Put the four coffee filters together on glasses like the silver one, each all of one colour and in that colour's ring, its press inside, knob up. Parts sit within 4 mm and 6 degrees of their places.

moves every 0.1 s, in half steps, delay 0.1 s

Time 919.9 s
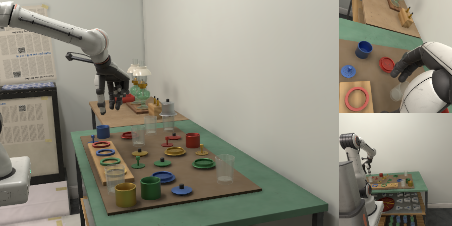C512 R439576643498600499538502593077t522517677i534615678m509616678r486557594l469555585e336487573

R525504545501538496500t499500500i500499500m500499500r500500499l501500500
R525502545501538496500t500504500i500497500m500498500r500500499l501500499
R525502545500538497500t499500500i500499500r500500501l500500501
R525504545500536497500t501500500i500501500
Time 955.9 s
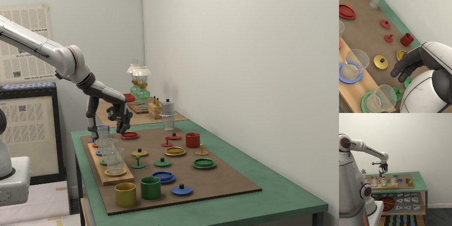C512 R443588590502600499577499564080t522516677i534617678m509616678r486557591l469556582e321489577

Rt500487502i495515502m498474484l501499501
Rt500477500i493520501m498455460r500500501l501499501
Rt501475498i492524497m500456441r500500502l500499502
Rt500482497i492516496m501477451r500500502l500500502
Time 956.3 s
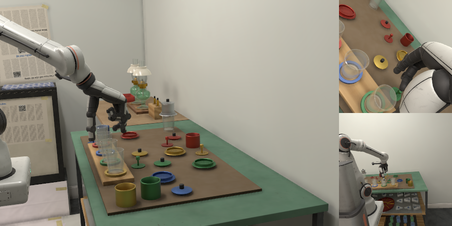C512 R443588590502600499577499564091t522493677i527640679m507569636r486557592l470555583e321489577

Ri497508497m501495475
Ri498502499m501499489r500500501
Ri499502499
R499500502t500502501i498498501
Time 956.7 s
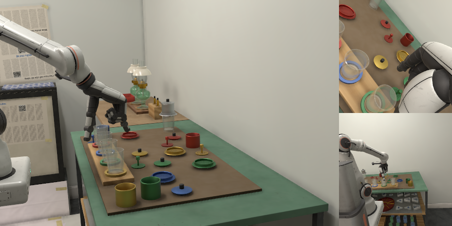C512 R443588590502600499577499564099t521484675i522645677m509563607r486557594l469556585e321489577

R512498501500502500500t500508502i499492501m500499499
R527496500500506500500t500511501i500488500
R553500498498510499500t500513501i500489500
R576508497498512499500i500490500
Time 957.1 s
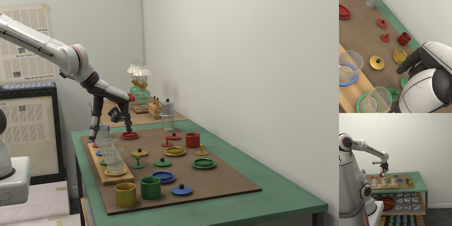C512 R448587589501600499579500562084t522492677i521634678m509562606r486557594l469556585e324488577

R590516498498514499500i500488500
R596522497500516497500t500503498i500489500
R598524496500516497500t500509499i500489499
R599524495498518496500t500510500i500489500
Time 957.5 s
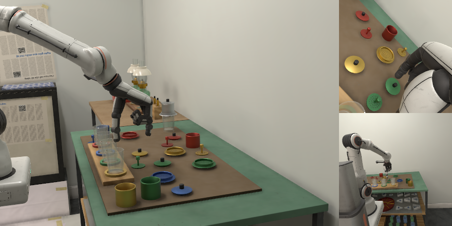C512 R471591588500600498586501552065t522504677i521618678m509562606r486557594l469556585e348487574

R598526496498518496500t500512500i500488500
R597526498499516494500t500512500i500489500
R598528496499516494500t500511500i500495500
R597528495498518496500t500511500i500497500
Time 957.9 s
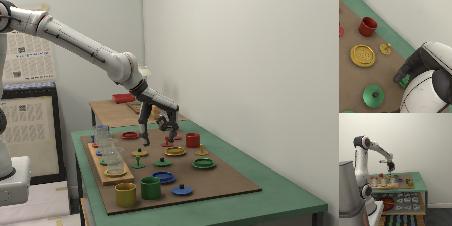C512 R494596587500600497591501541043t522519677i522605678m509562606r486557594l469556585e368491574

R598530496498518496500t500510500
R596532497497516493500t500501500i500495500m500500499r500500499l501500499
R591532496497516493500t499500500i500499500m500501500r501500500l501500500
R581530496498516496500t500501500m500501500r500500501
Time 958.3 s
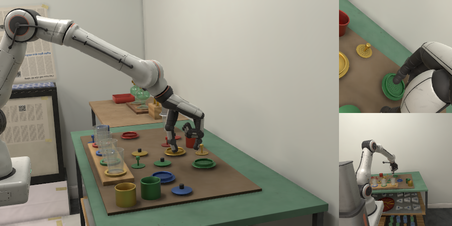C512 R513602586500600496595501530036t522525677i522603678m509562605r486557593l470556584e382497574

R561526497498512496500t500507499i500497499m500500499r500500499l500500499
R540522499499506494500t500503500i499500500m500500501r499500500l500499500
R517512500t500502500i500498500m500499500l500500499
R503504500500502497500i500502500m500500501l500500501
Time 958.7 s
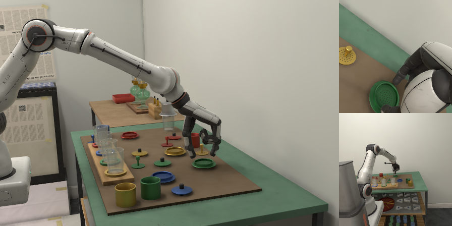C512 R525608585501600496597500524032t521529677i521603678m509562605r486557594l470555584e395506575

Ri500501500
hold
R496502502
R496512502l501500500
